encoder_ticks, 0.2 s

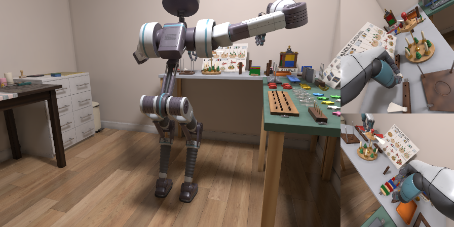R joints 83 107 -31 115 114 -64 -10, 553 -519 1058, 0 0 -100, 91 42 0, 24, tips 21 36 153, 34 80 154, 9 80 154. L joints 106 36 -53 94 87 -79 -19, 797 69 928, 1 -1 -100, -34 94 -1, 0, tips 21 -43 152, 25 -70 155, 9 -55 79. Torso joints 278. Base. Camera -1491 -496 1032, 91 32 -26, 33 -94 -2
2998,3261,1695,3358,3343,1318,1939,24,21,36,153,34,80,154,9,80,154,3259,2459,1446,3119,3037,1144,1831,0,21,-43,152,25,-70,155,9,-55,79,278,0,0,2048

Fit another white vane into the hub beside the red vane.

2998,3261,1694,3358,3343,1319,1938,25,21,36,153,34,81,154,9,81,154,3285,2448,1437,3177,2965,1154,2006,0,22,-52,150,26,-60,152,9,-56,78,279,0,0,2048
